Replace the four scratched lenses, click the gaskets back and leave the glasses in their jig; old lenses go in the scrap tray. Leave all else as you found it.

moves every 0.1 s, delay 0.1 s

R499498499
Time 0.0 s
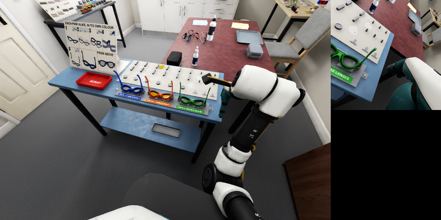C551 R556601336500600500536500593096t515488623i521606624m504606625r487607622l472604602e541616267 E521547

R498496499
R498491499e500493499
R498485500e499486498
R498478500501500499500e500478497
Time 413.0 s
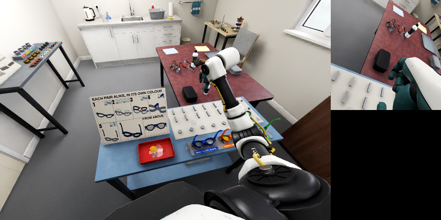C547 R549605391493600496496504600030t516516607i516578607m506544574r490540566l479539560e571604308 E477547

B498532571
B498529564
B498525555
B499521547
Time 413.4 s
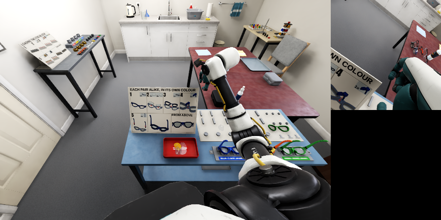C547 R550605391493600496496504600030t516516607i516578607m506544574r490540566l479539560e576604307 E477547

B499516536
B500511525
B500506514
hold
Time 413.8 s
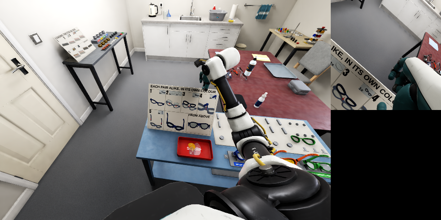C547 R550605391493600496496504600030t516516607i516578607m506544574r490540566l479539560e577604307 E477547

hold
hold
hold
hold
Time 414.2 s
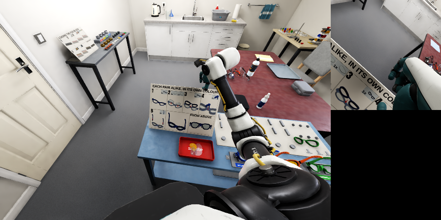C547 R550606391493600496496504600030t516516607i516578607m506544574r490540566l479539560e575604307 E477547

R498492496500503500500
R499488493500507500500
R498488484500510499500
R497491475500512499500
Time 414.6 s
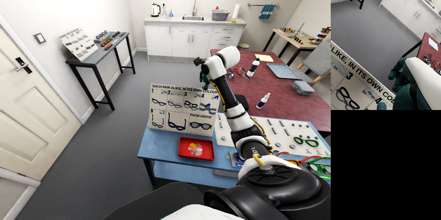C547 R550603390492600497500503600030t516516607i516578607m506544574r490540566l479539560e575604308 E477547

R499497469499515499500
R505502469499518499500
R514512475499519499500
R522521483499519499500
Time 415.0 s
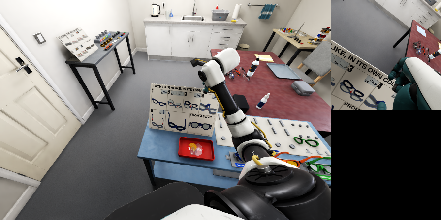C547 R550602380493600498520504598030t516516607i516578607m506544574r490540566l479539560e577607304 E477547

R527527490499519499500
R529530492499519499500
R529530492499519499500
R529530492499519499500
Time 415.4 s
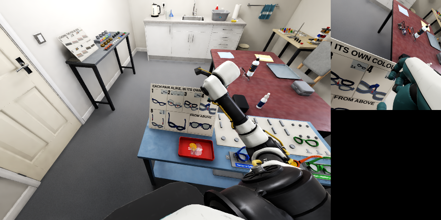C547 R560613375494600499546504589030t516516607i516578607m506544574r490540566l479539560e588606294 E477547

R529530492500519499500
R529530492500519499500
R529530492499519499500
R529530493499519498500
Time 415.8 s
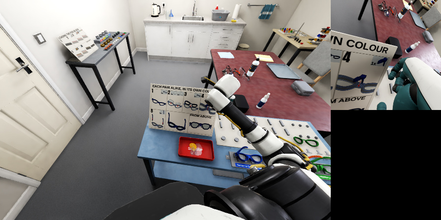C547 R573626372494600500567504574030t516516607i516578607m506544574r490540566l479539560e597602287 E477547

R529530493499520498500
R529530492499519499500
R530530492499519499500
R530530492500519499500
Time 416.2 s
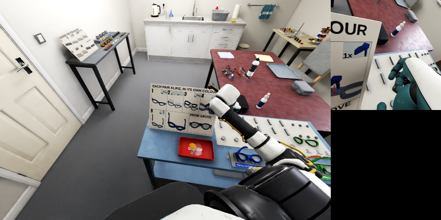C547 R585638369496600500585504553030t516516607i516578607m506544574r490540566l479539560e598604282 E477547

R529530492500520498500
R529530492500520498500
R529530493499520499500
R529530493499519499500
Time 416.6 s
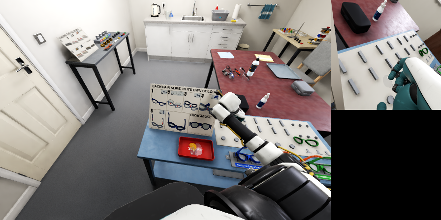C547 R597651366497600500596502528030t516516607i516578607m506544574r490540566l479539560e596607280 E477547

R529530493500519498500
R529530492500519498500
R528528493500518499500
R526525493500517499500
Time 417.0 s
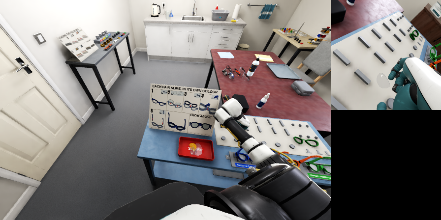C547 R608662364498600500600502505030t516516607i516578607m506544574r490540566l479539560e591611282 E477547

R520520494500513499500
R513513496500509499500
R506505498500505499500
hold
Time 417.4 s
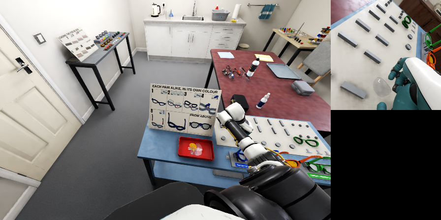C547 R618673362499600500598501483030t516516607i516578607m506544574r490540566l479539560e587613285 E477547

hold
R499498499
hold
R502501498500501500500
R506505496500503499500
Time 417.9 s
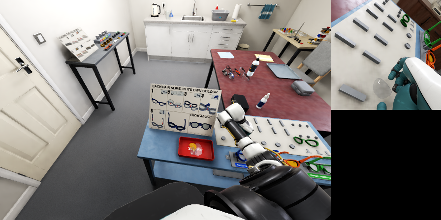C547 R619673362500600500598500481030t516516607i516578607m506544574r490540566l479539560e586613286 E477547

R506509495500503499500
R504510496500502499500
R501507498
hold
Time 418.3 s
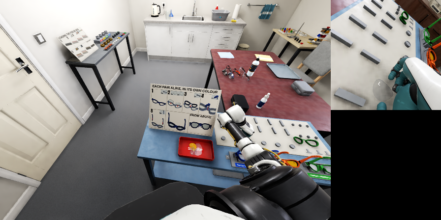C547 R621677360500600500597500478030t516516607i516578607m506544574r490540566l479539560e585614286 E477547

hold
hold
R499499499
hold
R499500499
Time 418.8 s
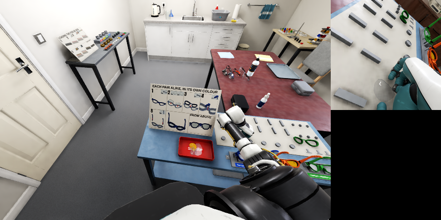C547 R622678360501600500597499477030t516516607i516578607m506544574r490540566l479539560e584614286 E477547

R499502499
R499503499
R499498499
hold
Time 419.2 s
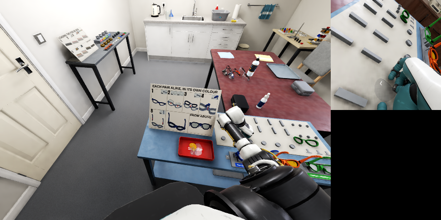C547 R622679360501600500597499477030t516516607i516578607m506544574r490540566l479539560e584615287 E477547

hold
hold
hold
hold
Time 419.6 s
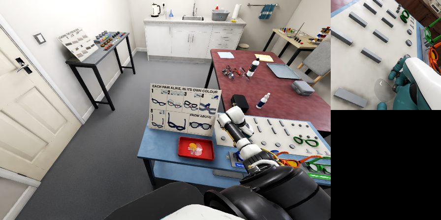C547 R622679360501600500597499477030t516516607i516578607m506544574r490540566l479539560e584615286 E477547

hold
R499499500t500505499i500495500
hold
Ri500495500
Rt501504500i501495500
Ri501495500
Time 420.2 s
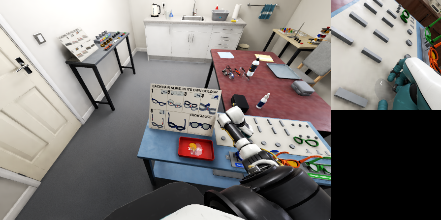C547 R622679360501600500597499477024t516520606i516574607m506544574r490540566l479539560e583615287 E477547

Ri500496500
Rt500499500i500500501
Ri500498499m500500499r500500499l500500499
Rt500501499i501497499m500500497r500500497l500500497
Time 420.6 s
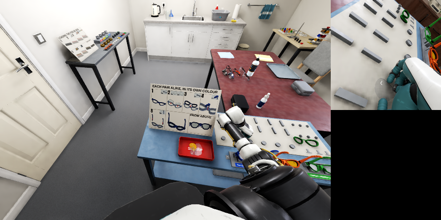C547 R622679360501600500597499477020t517522607i517570608m506544574r490540566l479539560e583615287 E477547

Rt500503499i501495499
Rt500504499m500500497r500500497
Rm500500497r500500497l500500498
Rm500500497l500500498
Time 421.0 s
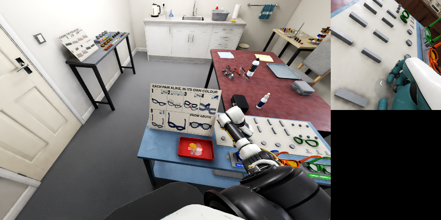C547 R622679360501600500597499477020t517522607i517569608m506544572r490540563l479539557e583615287 E477547

Rm500500497r500500497l500501498
Rm500500497r500500497l500501498
hold
R499494499m500500497r499501498l500501498
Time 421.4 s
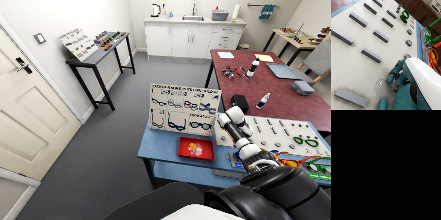C547 R622679360501600500597499477019t517522607i517569608m506544568r491540560l479540555e583615287 E477547

R499487499
R499478500501498500500
R500472500501494501500m500501499r500502499
R500472506501491501500
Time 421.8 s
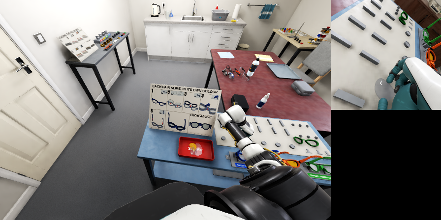C547 R621676360501600500597499477019t517522607i517570608m506544565r490541558l478541553e586613285 E477547

R501477515500489501500
R502483526500488501500
R504486534501487501500
R504488534501488501500
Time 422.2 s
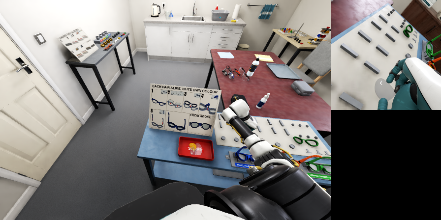C547 R622667365500600501600501490020t517522607i517570608m506545564r490543557l478541552e590609287 E477547

R503490527501490500500
R501494516501493500500
hold
hold
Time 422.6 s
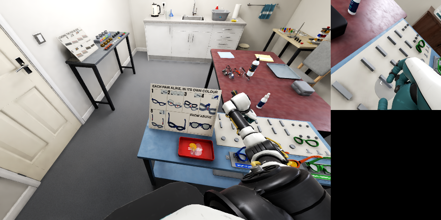C547 R624663377498600501600502506020t517522607i517570608m506545564r490543557l478541552e586608293 E477547

hold
hold
hold
B500498499
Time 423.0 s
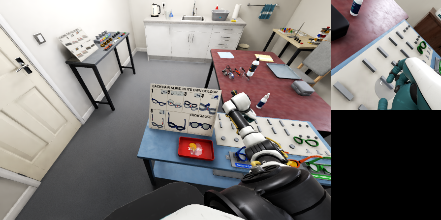C547 R624663378498600502600502507020t517522607i517570608m506545564r490543557l478541552e586608294 E477547

B499495497
R500498499 B497492495
B496489493
B496486491
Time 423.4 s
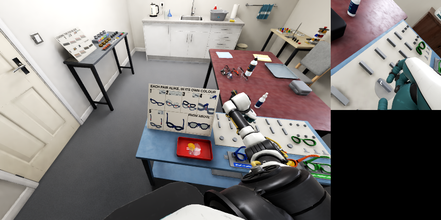C547 R624663377498600502600502507020t517522607i517570608m506545564r490543557l478541552e586608294 E477547

B495483488
B494479486
B493476485
B492474483
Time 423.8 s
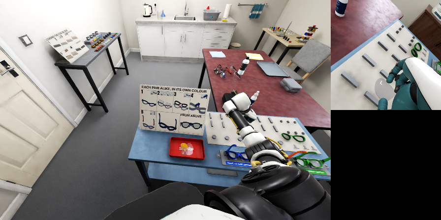C547 R624663378498600502600502507020t517522607i517570608m506545564r490543557l478541552e585608294 E477547

B491471481
B490469480
B490467479
B489464477
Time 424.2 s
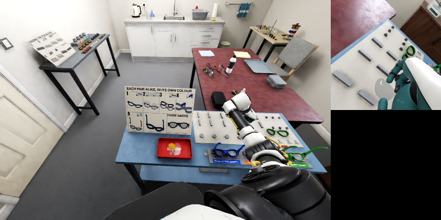C547 R624663377498600502600502507020t517522607i517570608m506545564r490543557l478541552e584608294 E477547

B488463475
B488462474
B488460474
B487458473
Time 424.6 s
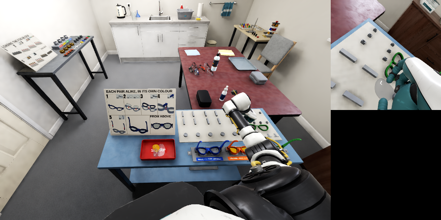C547 R624663377498600502600502507020t517522607i517570608m506545564r490543557l478541552e586608294 E477547

B487458473
B486457472
B486457472
B486457471
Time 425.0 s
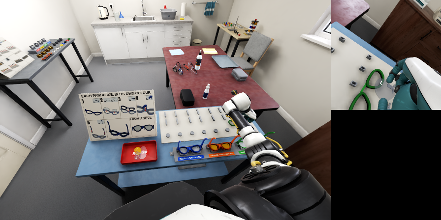C547 R624663377498600502600502507020t517522607i517570608m506545564r490543557l478541552e583608294 E477547

B487457472
B487457472
B487457472
Rt501502499i500494497 B487459473
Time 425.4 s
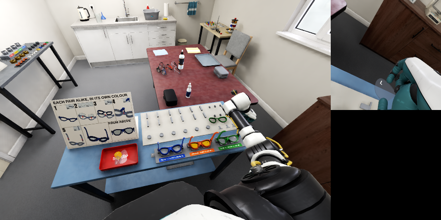C547 R624663377498600502600502507020t517522607i517570608m506545564r490543557l478541552e586608294 E477547

B487460474
B488462475
B488463476
B489465477
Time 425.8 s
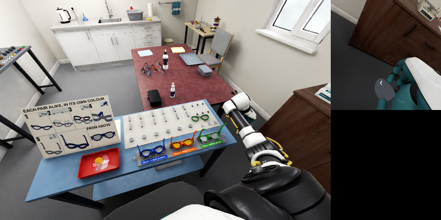C547 R624663377498600502600502507020t518522607i517569608m506545564r490543557l478541552e583608294 E477547

B490467478
B491469480
B491472482
B492474483
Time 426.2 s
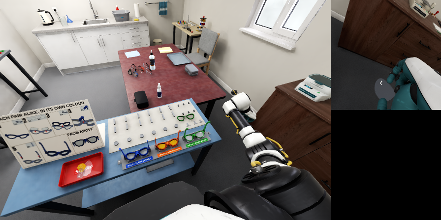C547 R623663377498600502600502507020t518522607i517569608m506545564r490543557l478541552e583608294 E477547

B493477485
B494480487
B495483489
B496486491
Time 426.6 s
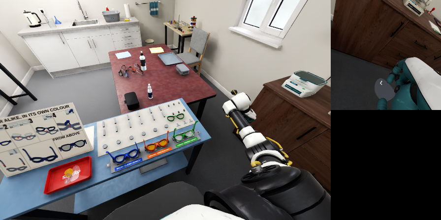C547 R623663377498600502600502507020t518522607i517569608m506545564r490543557l478541552e584608294 E477547

B497489493
B498493495
B499496497
hold
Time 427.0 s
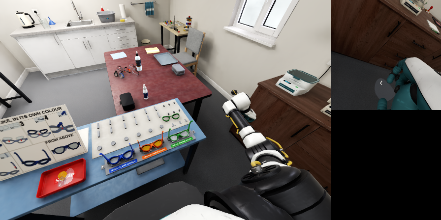C547 R623663377498600502600502507020t518522607i517569608m506545564r490543557l478541552e585608293 E477547

hold
hold
hold
hold
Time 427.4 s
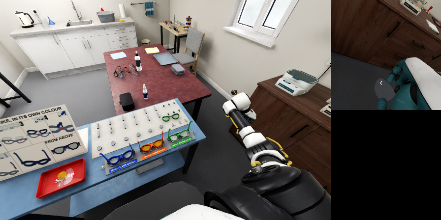C547 R624663377498600502600502507020t518522607i517569608m506545564r490543557l478541552e586608294 E477547

R491498495500496500500
R481498490501491501500
R470498484501486501500
R464499481502482501500
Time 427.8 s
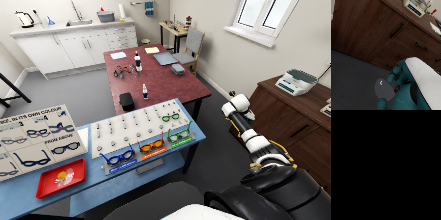C547 R620663376498600502599502513020t518522607i517569608m506545564r490543557l478541552e588609289 E477547

R459499480502480502500
R457500479501479502500t499503498i501495498
R457499480501479502500
R457500480501480503500
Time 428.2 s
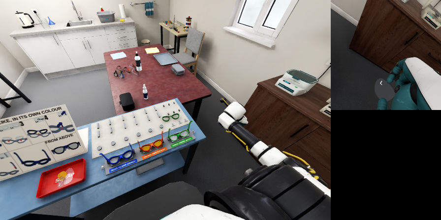C547 R605663369496600504593503538020t517522607i517569608m506545564r490543557l478541552e598607277 E477547

R457500480501479503500
R457500480501479502500
R457499480501479502500
R457499481501480502500
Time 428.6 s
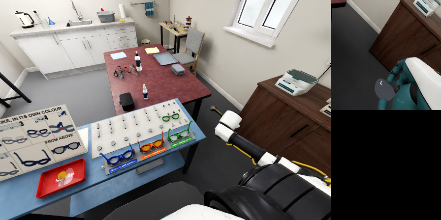C547 R587663359492600503576504565020t517522607i517569608m506545564r490543557l478541552e603604268 E477547

R457500481502480502500
R457501481502479502500
R457500480501479502500
R457499481501479502500
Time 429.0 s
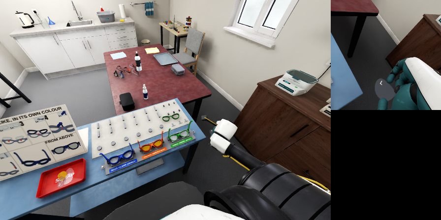C547 R570664352489599503554504584020t517522607i517569608m506545564r490543557l478541552e602607259 E477547

R457500481501480502500
R458501482502480502500
R457500482502480502500
R458500481501480502500
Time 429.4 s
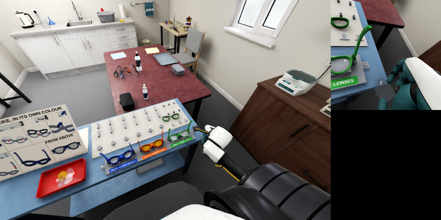C547 R553664344486599501528503596020t517522607i517569608m506545564r490543557l478541552e594616250 E477547

R457500481501479502500
R457500482501479502500
R459500486502479502500
R462501493502480502500
